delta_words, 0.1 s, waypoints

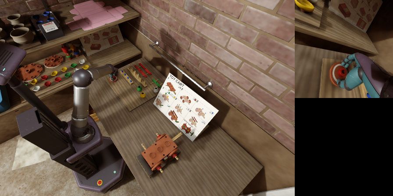R -317 1026 979, 0 100 0, -9 0 100, 47, tips 15 16 124, 24 78 126, 6 78 125, -10 40 66, -21 39 59. Base. Camera 1865, 0 81 59, 100 1 0

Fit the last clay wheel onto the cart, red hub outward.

R right 0 tipaway 0t500499500m500501500r500500500l500500499 B500500500
